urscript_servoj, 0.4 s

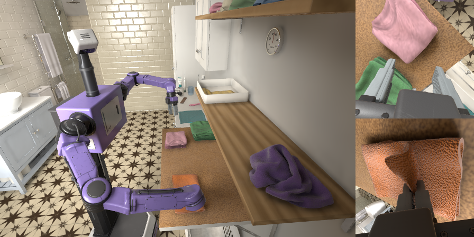R joints 58 46 110 68 -42 -92 25, 550 -229 903, -14 61 -78, 17 -76 -62, 9. L joints 71 97 108 123 74 93 38, 396 366 1052, 9 -23 -97, -64 73 -23, 62. Torso joints 836. Base. Camera 597 -817 1647, -12 87 -47, 99 12 -3
servoj([1.0103, 0.8109, 1.9229, 1.1843, -0.7337, -1.5979, 0.4360]) # right
rq_move(232) # right
servoj([1.2415, 1.6949, 1.8899, 2.1537, 1.2848, 1.6259, 0.6664]) # left
rq_move(88) # left
set_torso([0.836])
set_base([0.000, 0.000, 0.0000])

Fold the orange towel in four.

servoj([1.0105, 0.8104, 1.9224, 1.1831, -0.7338, -1.5975, 0.4356]) # right
rq_move(236) # right
set_base([0.000, 0.000, 0.0001])
